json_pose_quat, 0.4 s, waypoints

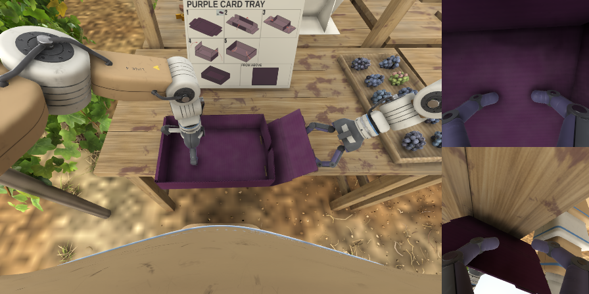R 369 -269 58, -1 65 -76, -89 -35 -28, 48, tips 0 -33 130, 0 32 131. L 399 83 1, 0 0 -100, 100 2 0, 48, tips 0 32 130, 0 -33 130. Base. Head 0 60. Camera 83 -3 582, 50 0 -87, 0 -100 0
{"right": {"position": [0.369, -0.269, 0.058], "rotation": [0.290, -0.801, 0.490, 0.185], "gripper": 0.048, "thumb": [0.000, -0.033, 0.130], "index": [0.000, 0.032, 0.131]}, "left": {"position": [0.399, 0.083, 0.001], "rotation": [0.001, -0.700, -0.714, 0.000], "gripper": 0.048, "thumb": [0.000, 0.032, 0.130], "index": [0.000, -0.033, 0.130]}, "base": [0.000, 0.000, 0.000], "head": [-0.001, 1.049]}

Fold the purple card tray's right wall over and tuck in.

{"right": {"position": [0.369, -0.209, 0.088], "rotation": [0.325, -0.837, 0.406, 0.170], "thumb": [0.000, -0.033, 0.131]}, "left": {"position": [0.398, 0.082, -0.008], "rotation": [-0.002, -0.704, -0.710, 0.002], "thumb": [0.000, 0.033, 0.133], "index": [0.000, -0.030, 0.134]}}
